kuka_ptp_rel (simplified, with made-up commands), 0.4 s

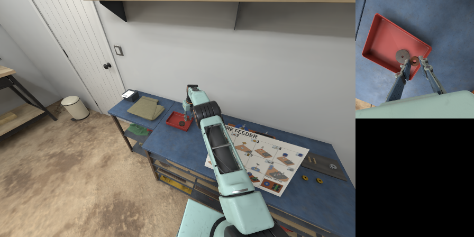R joints -33 76 -15 37 17 63 -20, 661 342 853, 7 6 -100, 67 -74 0, 29. Torso joints 404. Base. Camera -4 166 1542, 65 26 -71, 37 -93 0

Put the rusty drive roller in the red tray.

PTP_REL {A1 0.00, A2 0.17, A3 -0.02, A4 -0.30, A5 -0.02, A6 0.14, A7 0.08}
GRIP(0.9)
SET_base({forward 1.8, left 57.0, turn_left 0.00})
